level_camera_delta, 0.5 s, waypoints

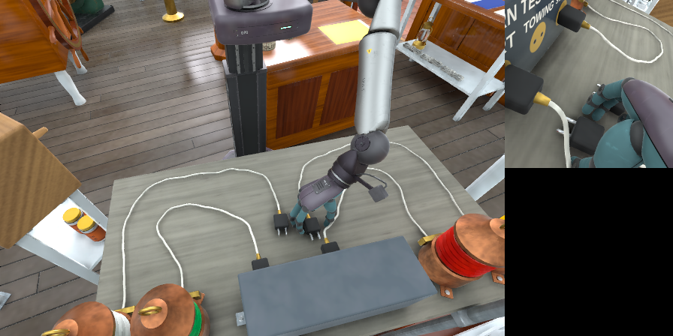R 133 606 289, 4 97 -25, -99 0 -17, 54, tips 15 12 125, 23 81 126, 6 82 125, -10 40 66, -22 40 60. Base. Camera 1477, -3 78 62, 100 4 0

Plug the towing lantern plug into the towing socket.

R498505505500500500501t500500500i500501500m500500500r500500500l501500499 B500500500
